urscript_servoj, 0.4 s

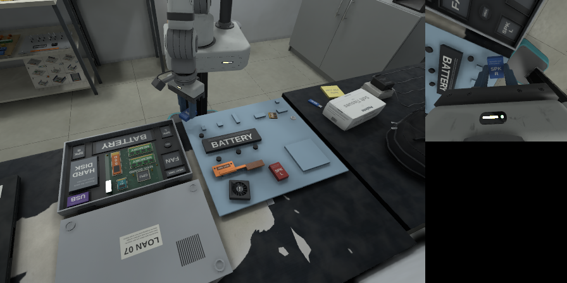R joints 12 28 136 2 16 37, 416 -70 73, 1 1 -100, -77 -64 -1, 33. Torso joints 486. Base. Camera 942 -93 536, -64 13 -76, 17 99 3
servoj([0.2008, 0.4900, 2.3670, 0.0360, 0.2803, 0.6470])
rq_move(179)
set_torso([0.486])
set_base([0.000, 0.000, 0.0000])

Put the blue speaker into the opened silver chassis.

servoj([0.4242, 0.5523, 2.2156, -0.0104, 0.3709, 0.1232])
rq_move(204)
set_base([0.000, 0.000, -0.0006])
